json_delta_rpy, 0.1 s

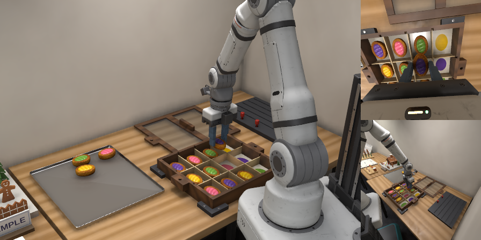R 109 -408 94, 1 0 -100, -93 -36 -1, 39. Base. Camera 611 861 869, -25 -85 -46, -96 28 1

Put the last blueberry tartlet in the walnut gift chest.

{"arm": {"position": {"x": -19.8, "y": 3.4, "z": -2.6}, "grip": 0.34}}
